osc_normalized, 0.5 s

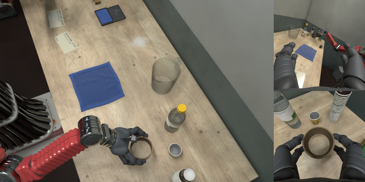R 599 -615 89, 59 -35 -73, -52 -85 0, 76, tips 18 -49 147, 18 44 147, -18 44 147, -18 -47 147. L 488 77 293, 11 -99 -10, -89 -14 43, 126, tips 18 74 147, 18 -74 147, -18 -74 147, -18 74 147. Camera 488 -751 924, 22 39 -90, 90 -43 4

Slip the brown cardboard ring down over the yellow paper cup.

[0.546, -0.231, 0.102, 0.004, -0.001, 0.113, 0.03, 0.000, 0.000, 0.000, 0.000, 0.000, 0.000, 0.000, 0.000, 0.000, 0.000, 0.000, 0.000, 0.000, 0.000, 0.000, 0.000, 0.000, 0.000, -1.00, 0.000, 0.000, 0.000, 0.000, 0.000, 0.000, 0.000, 0.000, 0.000, 0.000, 0.000, 0.000]
